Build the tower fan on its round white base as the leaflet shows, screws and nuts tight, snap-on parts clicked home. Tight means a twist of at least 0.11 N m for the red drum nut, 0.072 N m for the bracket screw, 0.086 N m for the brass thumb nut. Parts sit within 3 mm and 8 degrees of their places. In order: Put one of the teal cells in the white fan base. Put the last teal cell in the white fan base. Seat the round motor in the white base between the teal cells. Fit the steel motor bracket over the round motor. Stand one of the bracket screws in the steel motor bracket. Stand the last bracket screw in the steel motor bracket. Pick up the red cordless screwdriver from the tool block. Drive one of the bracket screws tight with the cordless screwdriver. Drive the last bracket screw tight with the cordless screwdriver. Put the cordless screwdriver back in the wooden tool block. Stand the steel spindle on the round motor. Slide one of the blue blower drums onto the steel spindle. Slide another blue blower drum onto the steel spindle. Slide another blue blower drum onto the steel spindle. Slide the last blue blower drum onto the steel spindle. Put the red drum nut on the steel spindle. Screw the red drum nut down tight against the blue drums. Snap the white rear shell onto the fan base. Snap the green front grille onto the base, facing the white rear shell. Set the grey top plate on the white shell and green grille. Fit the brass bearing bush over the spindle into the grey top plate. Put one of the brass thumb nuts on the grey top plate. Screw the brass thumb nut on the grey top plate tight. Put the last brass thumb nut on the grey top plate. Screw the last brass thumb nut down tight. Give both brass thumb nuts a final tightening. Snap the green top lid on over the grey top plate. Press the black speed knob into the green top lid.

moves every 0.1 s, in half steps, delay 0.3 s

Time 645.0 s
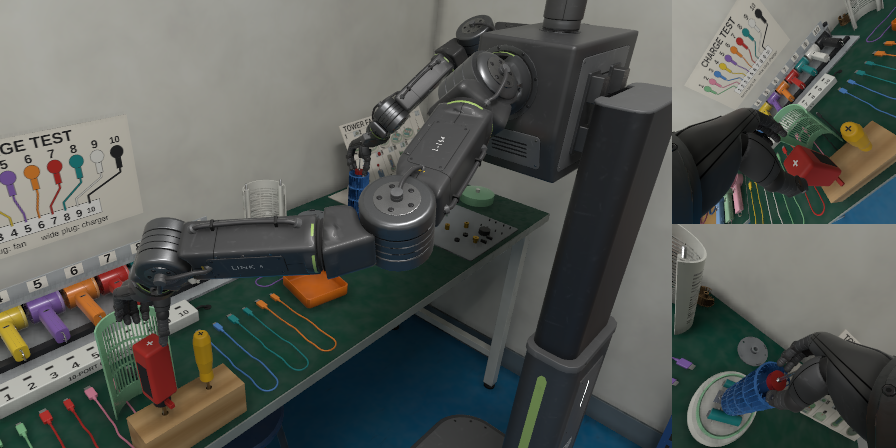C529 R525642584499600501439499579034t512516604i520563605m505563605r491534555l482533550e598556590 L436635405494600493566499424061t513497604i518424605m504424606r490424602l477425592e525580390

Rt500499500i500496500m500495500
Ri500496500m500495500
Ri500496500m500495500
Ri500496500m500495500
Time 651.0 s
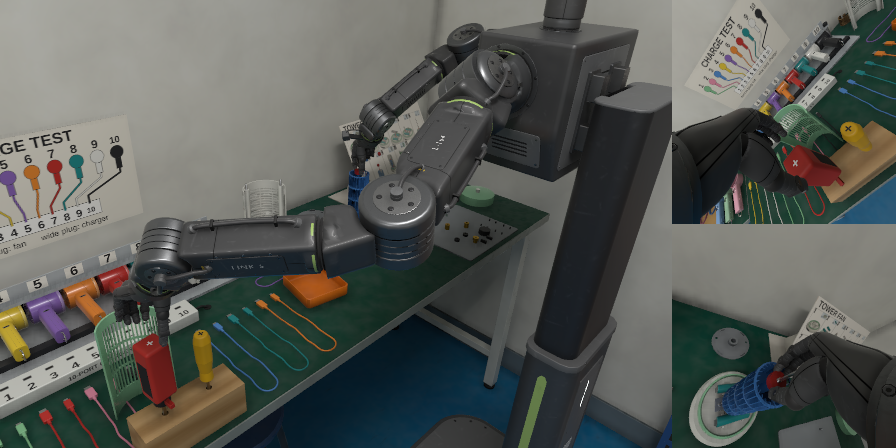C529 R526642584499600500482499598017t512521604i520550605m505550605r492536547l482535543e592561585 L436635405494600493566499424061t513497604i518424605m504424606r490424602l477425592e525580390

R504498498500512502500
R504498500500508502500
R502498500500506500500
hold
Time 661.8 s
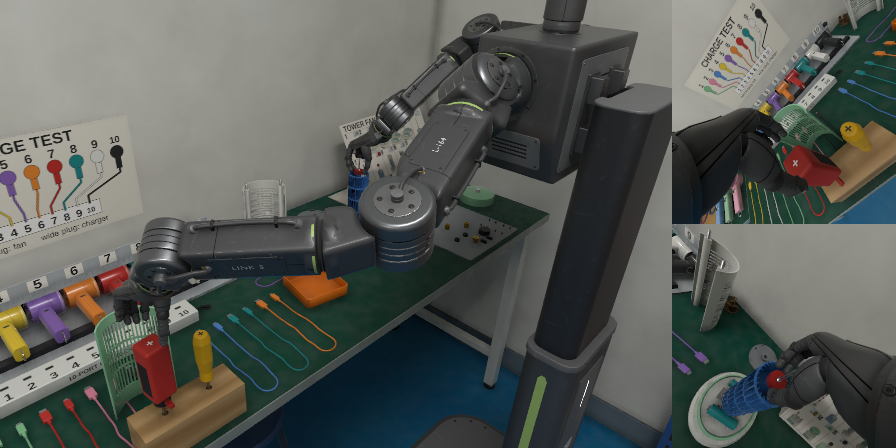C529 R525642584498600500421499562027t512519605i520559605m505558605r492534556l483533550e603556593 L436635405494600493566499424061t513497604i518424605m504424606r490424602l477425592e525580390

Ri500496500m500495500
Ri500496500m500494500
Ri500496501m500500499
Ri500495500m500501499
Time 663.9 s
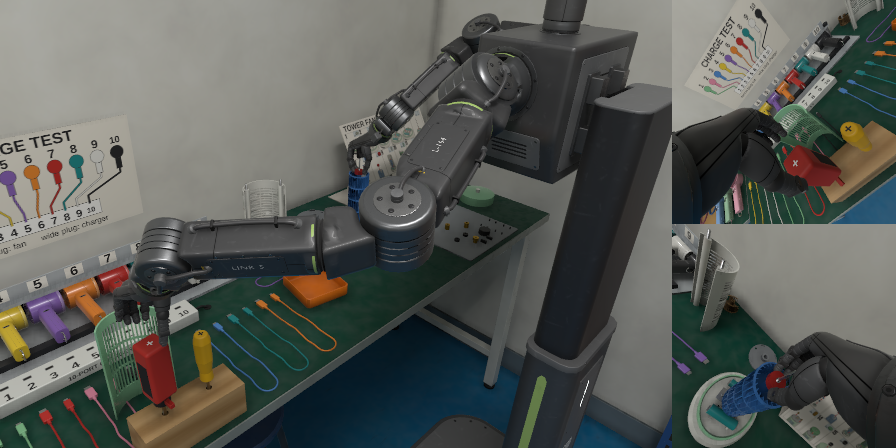C529 R525642584498600500421499562017t512520604i520550605m505549605r492534548l482534544e603556593 L436635405494600493566499424061t513497604i518424605m504424606r490424602l477425592e525580390

R504498498500520500500
R504498500500520500500r499501499
R504498500500520500500
R504496500500520500500t505520494m500489495
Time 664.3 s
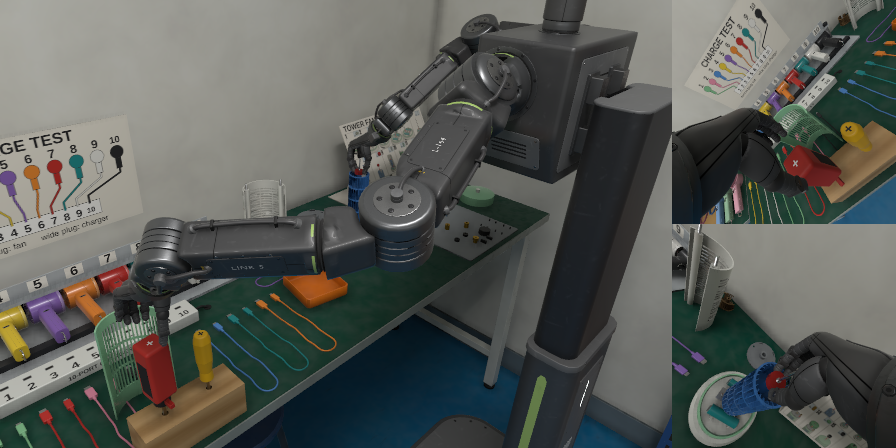C529 R525642584499600500425499567017t511520604i520550605m505549605r492535548l482535543e602556592 L436635405494600493566499424061t513497604i518424605m504424606r490424602l477425592e525580390

R504496500500520500500t506523493i498488495m500488494
R504498500500522500500t506525492i498487495m499486494
R504498498500520500500t507526491m499486493
R504498498500520500500t507527491
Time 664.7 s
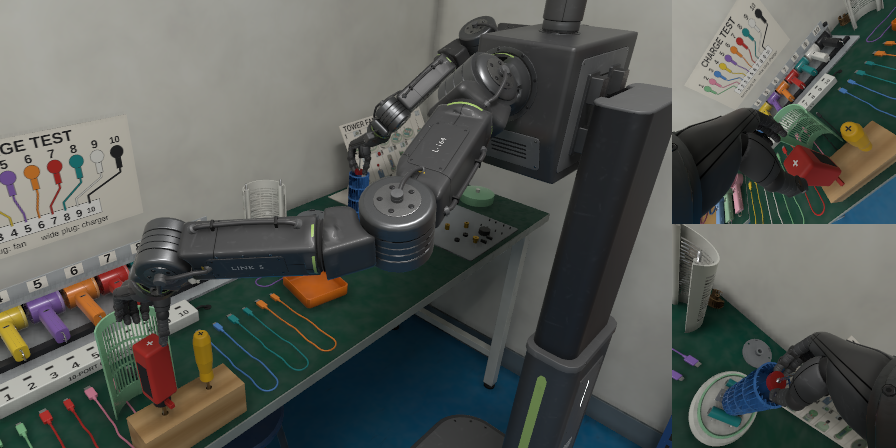C529 R525642584499600500433499575017t510520604i520550605m505550605r491536547l482535543e601557591 L436635405494600493566499424061t513497604i518424605m504424606r490424602l477425592e525580390

R504498498500520500500
R504498498500520500500
R504498498500522500500
R504498500500522500500t510526490m497485492e485504490
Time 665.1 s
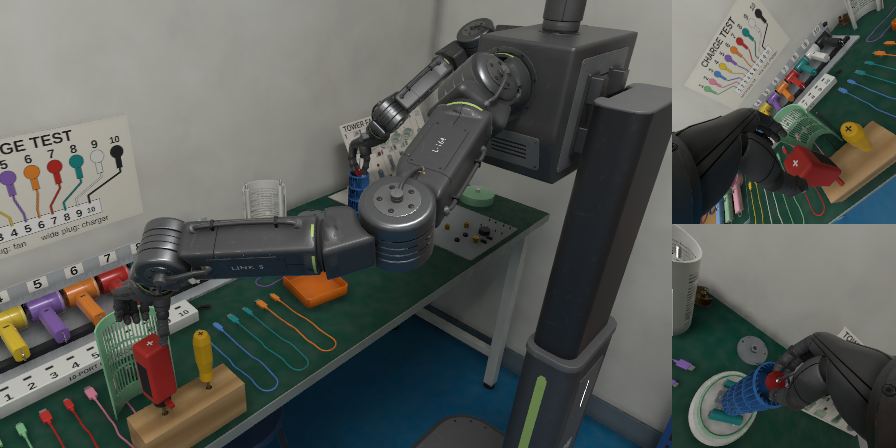C529 R525642584499600500442499582017t510520604i521550605m506550606r491536547l482535543e599558591 L436635405494600493566499424061t513497604i518424605m504424606r490424602l477425592e525580390

R504498498500520500500
R504498500500514500500
R504496500t509525491i496484493m504490495
hold
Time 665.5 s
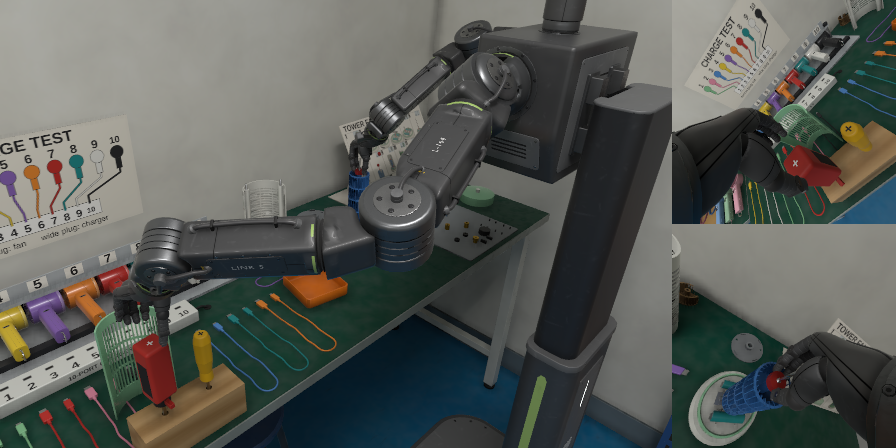C529 R525642584499600500451499587016t508521604i521549605m505550605r491536547l482535543e598559589 L436635405494600493566499424061t513497604i518424605m504424606r490424602l477425592e525580390

hold
Rt505525491
R500498498
hold
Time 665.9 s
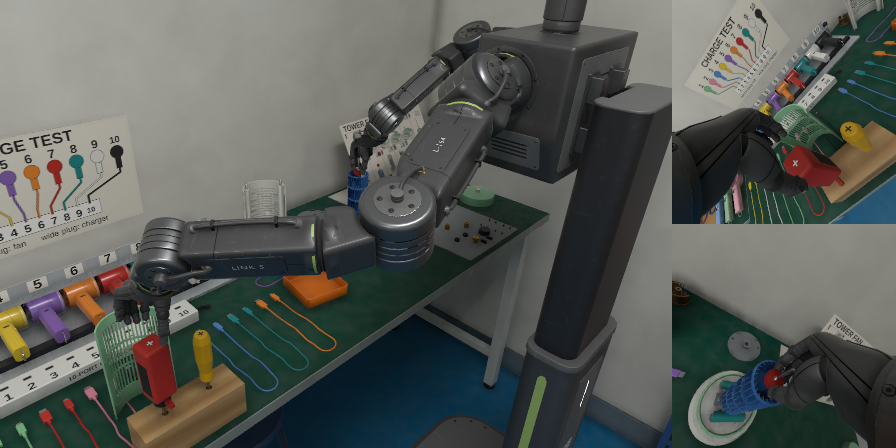C529 R526642584500600500456499590015t513521604i520552606m505547605r491536547l482535543e597559589 L436635405494600493566499424061t513497604i518424605m504424606r490424602l477425592e525580390

hold
R500498498500506500500
R502498498500512502500
R502498498500518502500t503525491
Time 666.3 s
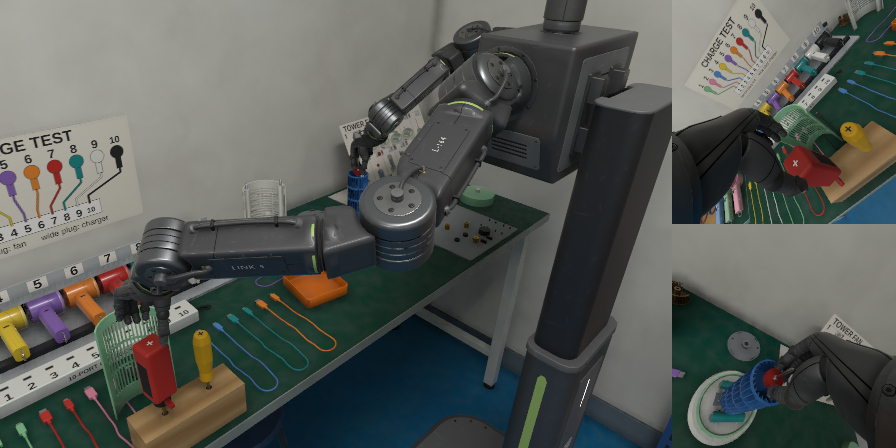C529 R526642584500600500456499590015t514521604i519552606m505547605r491536547l482535543e597559589 L436635405494600493566499424061t513497604i518424606m504424606r490424602l477425592e525580390

R500498498500520500500
R500498498500520500500
R502498498500520500500
R502498500500522500500e485502488
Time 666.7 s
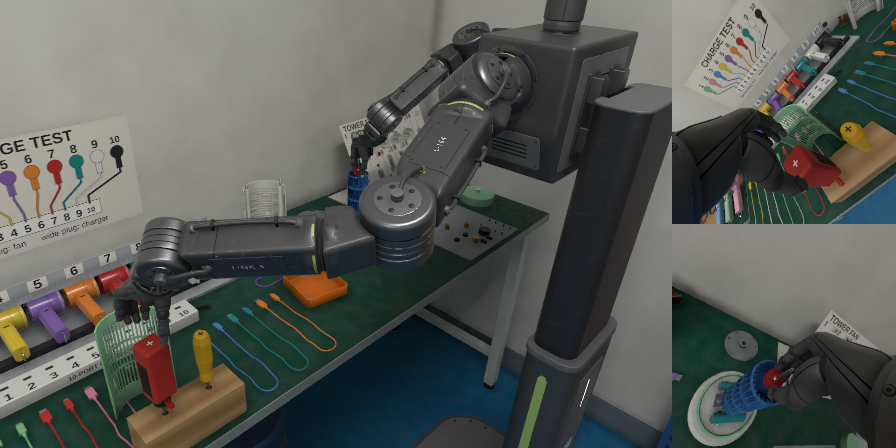C529 R526642584499600500462499593015t512521604i519551606m506547605r491536547l482535543e596560588 L436635405494600493566499424061t513497604i518424605m504424606r490424602l477425592e525580390

R502498500500522500500
R500498498500522500500
R502498498500520502500
R502498498500520502500e483502488
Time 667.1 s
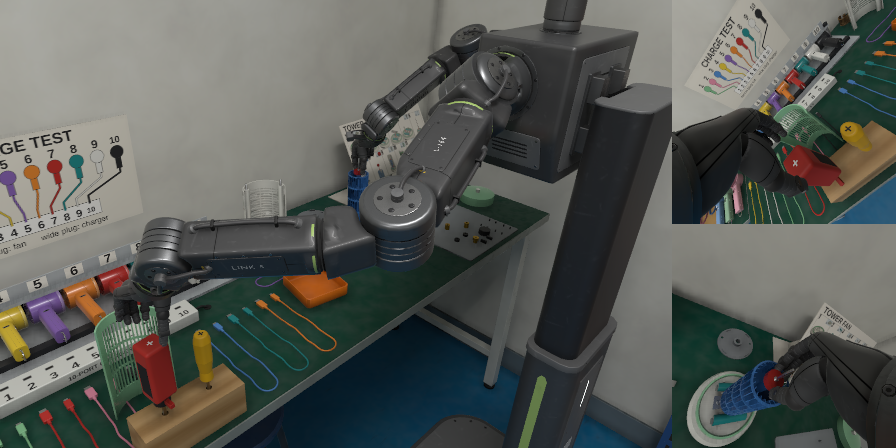C529 R526642584500600501473499596015t511521604i519551605m506547605r491536547l482535543e594561587 L436635405494600493566499424061t513497604i518424605m504424606r490424602l477425592e525580390

R502498498500520500500t509525491i498485494
hold
hold
hold
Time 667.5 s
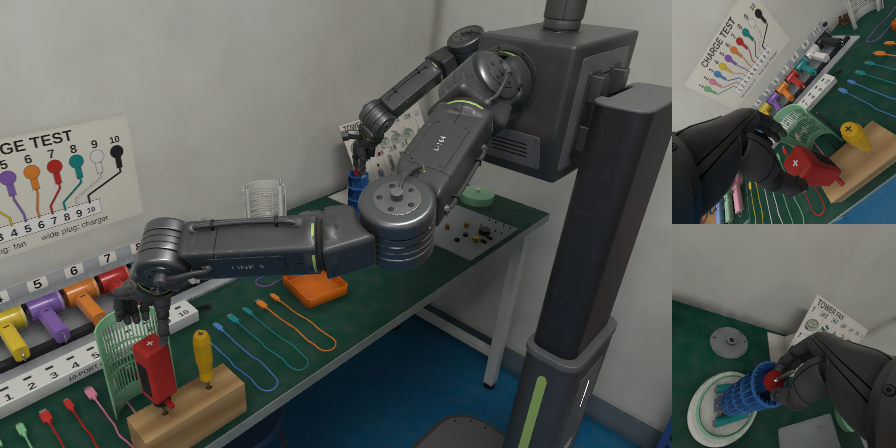C529 R526642584499600501485499599015t509521604i519550605m506547605r491536547l482535543e592562585 L436635405494600493566499424061t513497604i518424606m504424606r490424602l477425592e525580390

Rt511525491m499489494
hold
hold
R502498500500508502500e491492493
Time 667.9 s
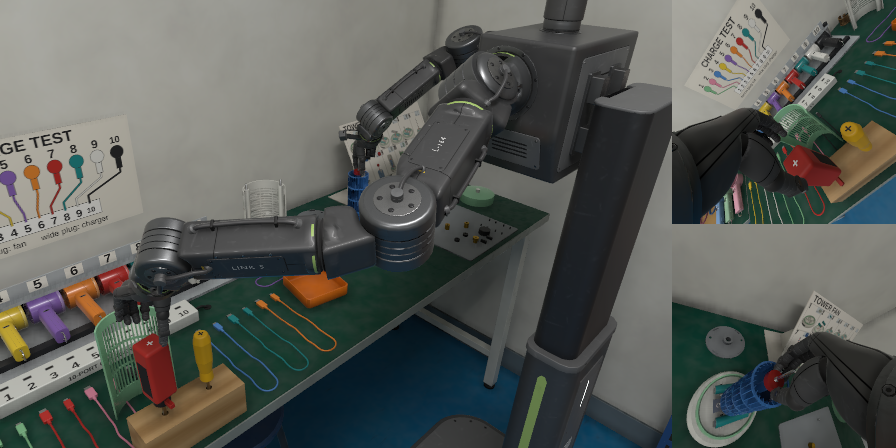C529 R526642584500600501489499599015t509521604i520550605m506547605r491536547l482535543e591562584 L436635405494600493566499424061t513497604i518424605m504424606r490424602l477425592e525580390

R502498502500514502500e483492488
R502498502500518500500
R502498502500520500500e480492484
R502498502500520500500t510526491m497489494
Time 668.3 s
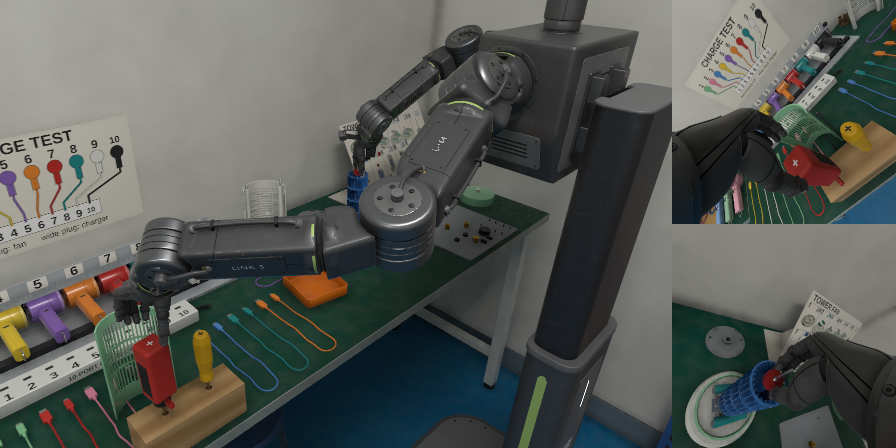C529 R526642584500600501491499600015t511521604i521550605m507547605r491536547l482535543e590561584 L436635405494600493566499424061t513497604i518424605m504424606r490424602l477425592e525580390

R502498502500520500500i497484493m498494497e478490481
R502500502500520500500i497482492m500502502
R502500502500520500500t507522492i496483493m500500501e480490482
R502500502500520500500
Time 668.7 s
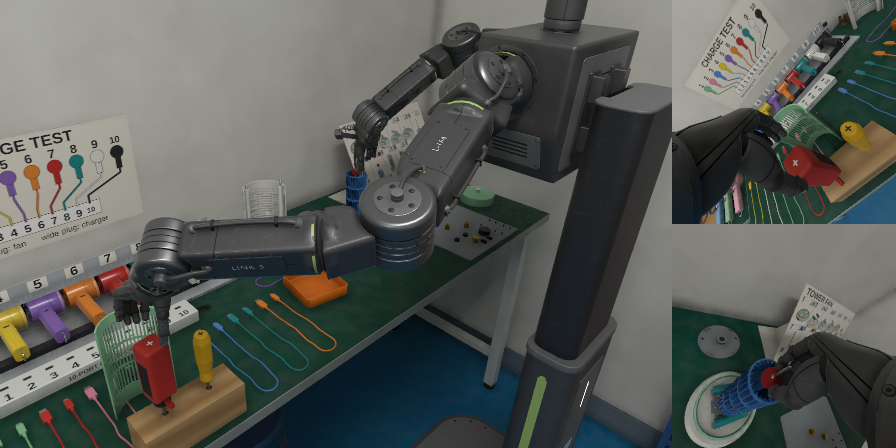C529 R526642584500600500502500600009t513523604i520551606m504537600r491536547l482535543e588560582 L436635405494600493566499424061t513497604i518424605m504424606r490424602l477425592e525580390

R502500502500520500500
hold
Rt501522491i500486495m500496498
Rt499513495i500493498m500496499
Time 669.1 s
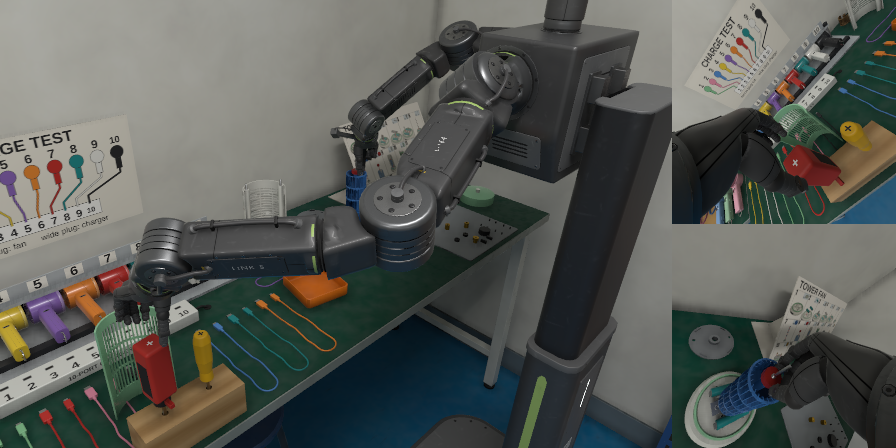C529 R526642584500600500511500599008t513524604i519551606m504538601r491536547l482535543e585559580 L436635405494600493566499424061t513497604i518424605m504424606r490424602l477425592e525580390

R502498500t500512495
Rt501511495i497490496m500496499
Rt502511495i498488495m500495498
Rt499489505i502502501m501508505r500500502l500500502
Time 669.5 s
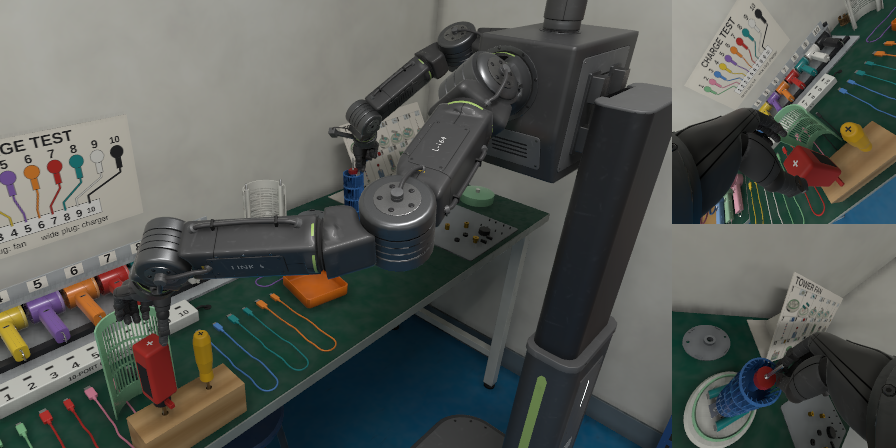C529 R526642584500600500517500598000t514540599i519542604m504535600r491536547l482535543e584559579 L436635405494600493565499424061t513497604i518424606m504424606r490424602l477425592e525580390

Rt499494505i501499501m501507505r500498509l501498507
Rt499495504
Rt499497503i499498500
R502500500i499497499m500502501
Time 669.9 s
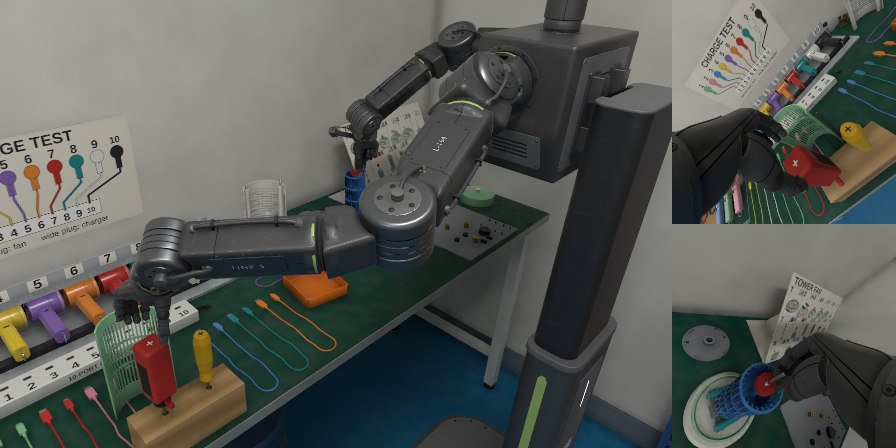C529 R526642584500600501517500598000t514539601i521543605m504537602r491535548l482535544e584559579 L436635405494600493566499424061t513497604i518424605m504424606r490424602l477425592e525580390

Rt500506498i497491497m500498499r500500499l500500499
Rt502515492i496486494m499493496r500500497l500500498
Rt503518489i496484493m499492495
Rt502516490i496487494m498494496r500500498l501500498
Rt501512493i497490496m498496498r500500498l501501498
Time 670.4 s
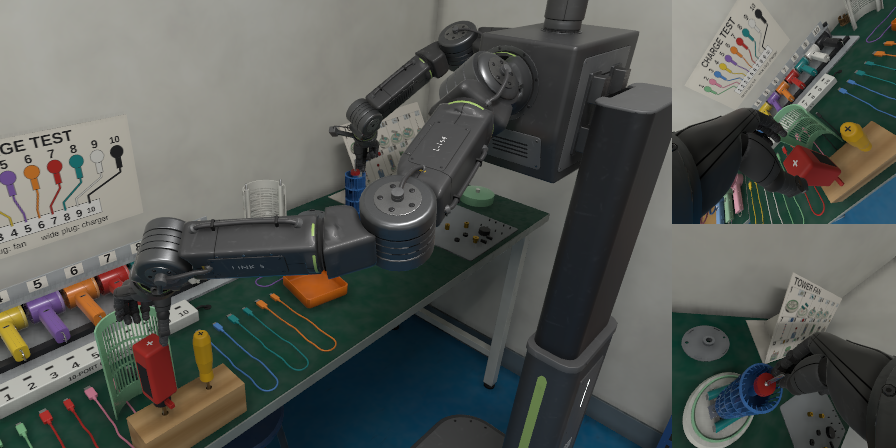C529 R526642584500600500517500598000t513540603i520544606m505538603r491534555l482533549e585559579 L436635405494600493566499424061t513497604i518424605m504424606r490424602l477425592e525580390

Rt499503497i500493498m498501500r500500498
Rt498495501i499499500m499504503r500500498l500500498
Rt500501499i498494498m500500501r500500498l500500498
Rt501511495i496490496m500496498r500501498
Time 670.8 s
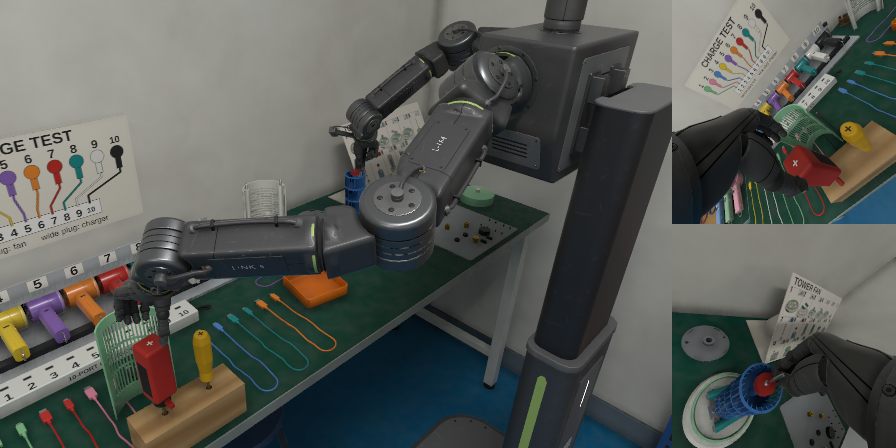C529 R526642584500600500517500598000t514541601i522543606m505536603r491534552l483533547e585559579 L436635405494600493566499424061t513497604i518424605m504424606r490424602l477425592e525580390

Rt502517491i495487494m500494495r500501498l500501499
Ri494488494m500493495l500501499
Ri495488494m500494496r500501498
Rt502513493i496487494m499495498l500501499
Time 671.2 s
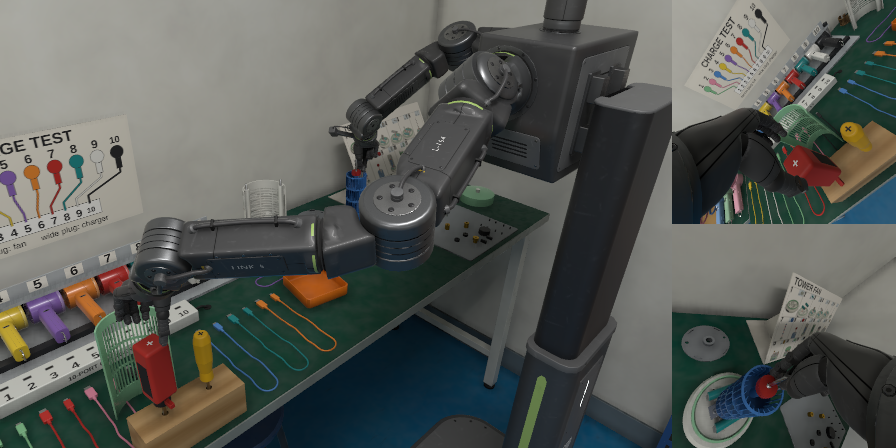C529 R526642584500600500517500598000t513541601i522542606m504536603r491534550l482533545e585559579 L436635405494600493566499424061t513497604i518424605m504424606r490424602l477425592e525580390

Rt502514493r500501499
Ri495488494r500501499
Ri497486494
hold
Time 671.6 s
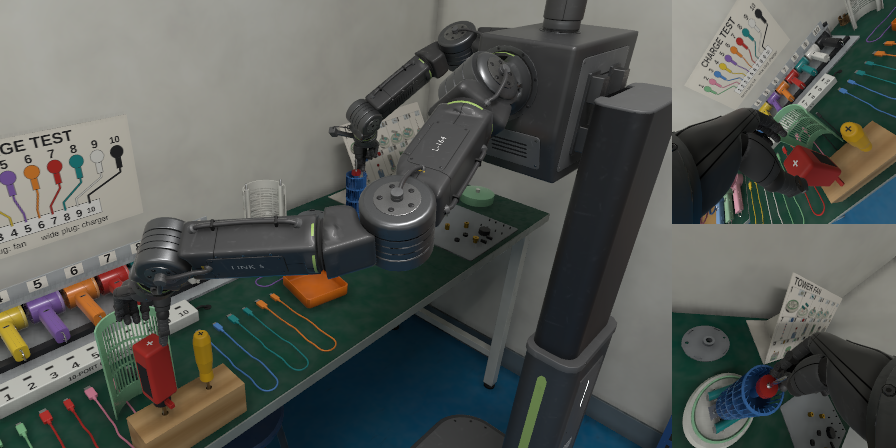C529 R526642584500600501517499598000t514545600i521541605m504533600r492535548l482535543e585559579 L436635405494600493566499424061t513497604i518424605m504424606r490424602l477425592e525580390

R502498498t502506497i497491496m500501500r500501498l500501498
R504498498t501497501i499496498m500504502
R506498499t500493503i500498499m500506503r500501499l500500499e498490498
R508498499i499498499r500499502l501499502e495484495
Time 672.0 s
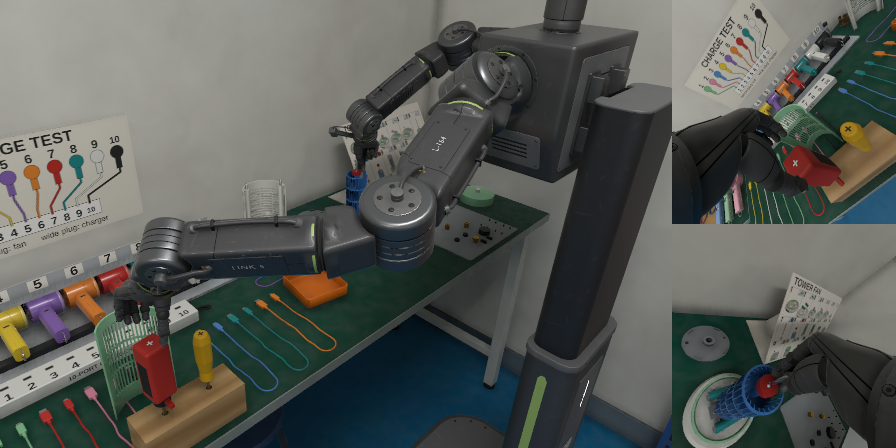C529 R526642584500600501517499598000t513545600i521541605m504532600r492536547l482535543e585559579 L436635405494600493566499424061t513497604i518424605m504424606r490424602l477425592e525580390

R508498499m500505503r500499503l501498503e493480493
R508496501i499498499r500499504l501499503e491484493
R508492501r500499503l500499502
R510490501l500500502
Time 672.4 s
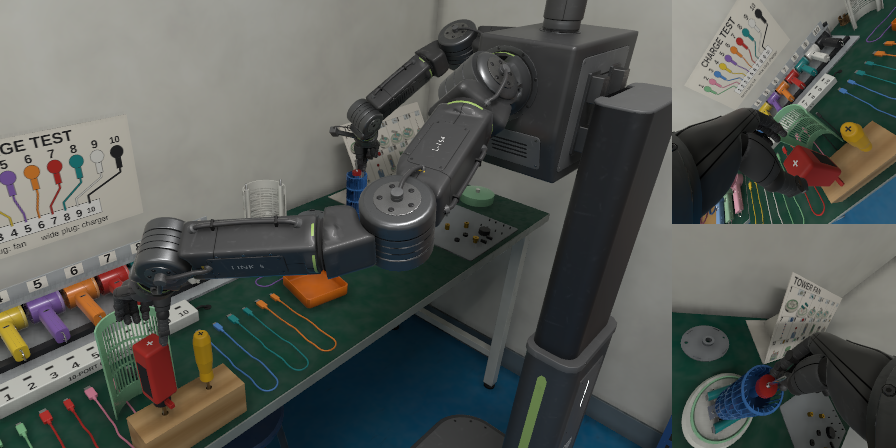C529 R527642584500600501517500598000t513543601i522541605m504534601r492536546l482535542e585557579 L436635405494600493566499424061t513497604i518424606m504424606r490424602l477425592e525580390

R512488501i499498500
R514488504t499493502
R514488504i499500500m500507503
R512488503
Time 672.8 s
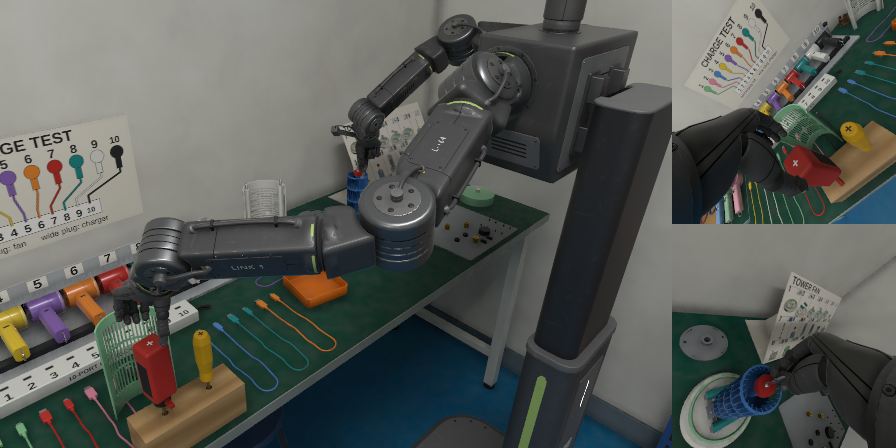C529 R528641584500600500517500598000t514543601i522541605m504534601r492535550l482534545e584555579 L436635405494600493566499424061t513497604i518424605m504424606r490424602l477425592e525580390

R510486501
R508484501t498493502i500499500
R506484501
R506484499t498493502i500499500
